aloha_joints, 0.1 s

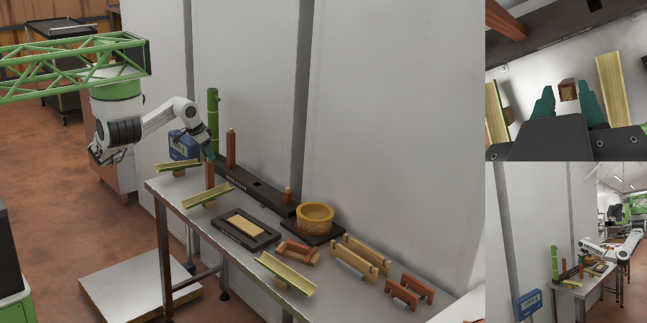R joints -86 54 72 100 -58 -88 8, 788 240 170, 39 -7 -92, -18 -98 0, 35. Torso joints 507. Camera -197 -1295 1048, 54 72 -45, 80 -60 1
[-1.495, 0.936, 1.255, 1.752, -1.017, -1.531, 0.132, 0.37, 0.507]

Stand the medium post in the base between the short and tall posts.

[-1.484, 0.919, 1.263, 1.728, -0.995, -1.508, 0.140, 0.23, 0.507]
